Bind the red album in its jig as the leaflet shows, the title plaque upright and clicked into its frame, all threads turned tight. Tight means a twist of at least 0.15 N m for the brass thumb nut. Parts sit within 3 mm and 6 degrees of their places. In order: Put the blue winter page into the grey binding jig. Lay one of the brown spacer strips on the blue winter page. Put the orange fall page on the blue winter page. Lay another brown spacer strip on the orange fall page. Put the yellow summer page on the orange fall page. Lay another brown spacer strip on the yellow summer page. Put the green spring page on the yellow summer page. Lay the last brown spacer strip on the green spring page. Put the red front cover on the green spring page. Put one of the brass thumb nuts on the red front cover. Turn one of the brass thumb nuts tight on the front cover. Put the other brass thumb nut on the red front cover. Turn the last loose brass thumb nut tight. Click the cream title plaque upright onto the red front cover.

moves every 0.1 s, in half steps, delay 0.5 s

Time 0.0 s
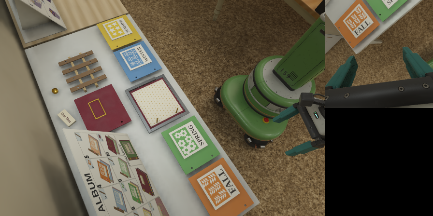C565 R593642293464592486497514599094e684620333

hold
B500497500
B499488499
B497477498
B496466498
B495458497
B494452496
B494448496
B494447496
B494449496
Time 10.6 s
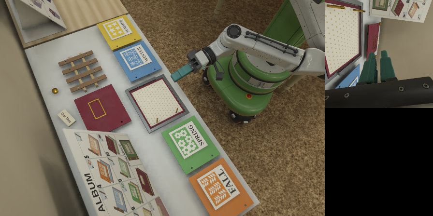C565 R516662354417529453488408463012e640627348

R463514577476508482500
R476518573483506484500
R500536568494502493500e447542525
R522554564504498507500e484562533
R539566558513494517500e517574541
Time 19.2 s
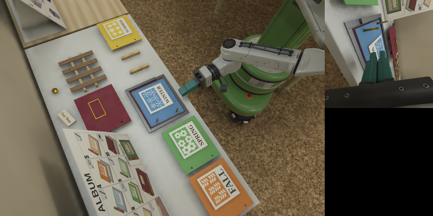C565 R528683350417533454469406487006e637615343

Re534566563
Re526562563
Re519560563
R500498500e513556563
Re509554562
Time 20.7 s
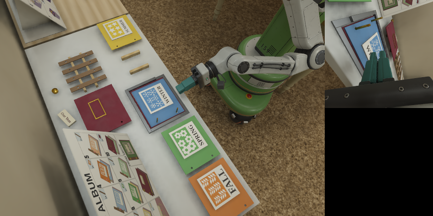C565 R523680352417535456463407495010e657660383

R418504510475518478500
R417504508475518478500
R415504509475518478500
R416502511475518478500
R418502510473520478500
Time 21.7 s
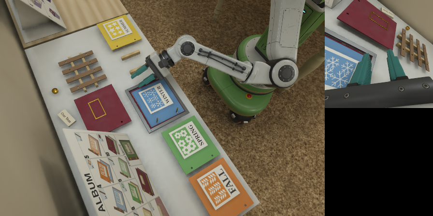C565 R481678360421551465438440551034e608647351

R418502510475520478500
R417502508475518478500
R422502509475518478500
R425502508476518480500
R443500505481514484500
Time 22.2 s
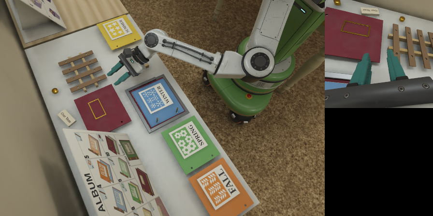C565 R458679362427558465440468573034e579633348

R472498504
hold
hold
hold
R492522494
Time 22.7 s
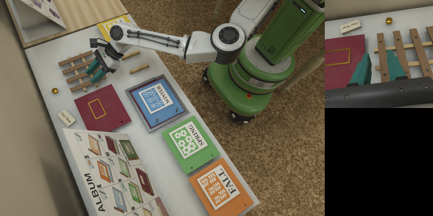C565 R437680364433564463450497586034e553620357

R485542490
R488542493
R495528497
R499514498
hold
hold
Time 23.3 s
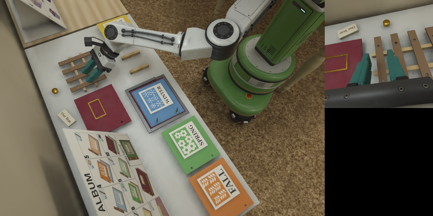C565 R434681364433564463451500587034e549619360

R502500501502500499475
hold
hold
hold
hold
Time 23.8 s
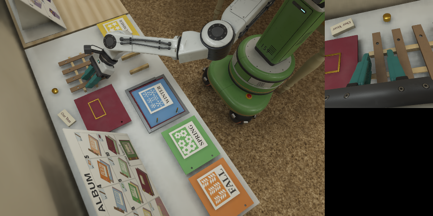C565 R432688363433564463451500587034e547623363

hold
hold
hold
hold
hold
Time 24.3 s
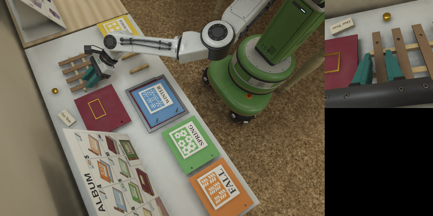C565 R433688363433565463451499587024e548623363

R505466496
R518436491
R552442477
R584470465
R598486456
R602494455
R602498457
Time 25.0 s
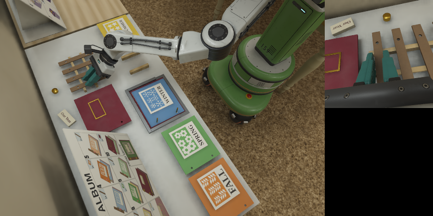C565 R433686363433565463451499587019e548622362

R604498457
R602496455
R602496455
R602496455
R604496457
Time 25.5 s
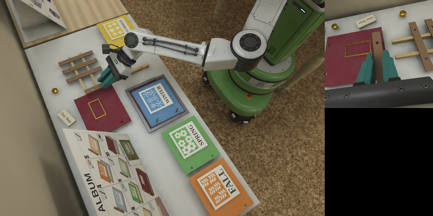C565 R453677354433564463451499587019e568617347

R602496457
R602496455
R600496456e612494508
R595498459e610502515
R567514471
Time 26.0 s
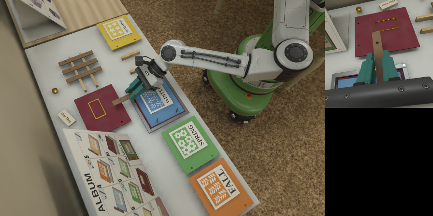C565 R481676342433565463451499587019e596614339

R539528483
R515522494500500500500
R506508498
hold
hold
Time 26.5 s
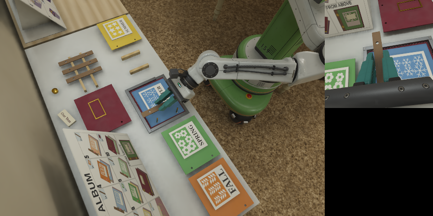C565 R508675330433565463451499587019e625611339

R499506498
R499514498
R499516498
R500514500
R500520500
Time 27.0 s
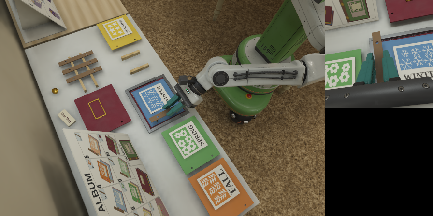C565 R513679328433565463451499587019e630612341

R500526500
R500528500
R500526500
R500518500
hold
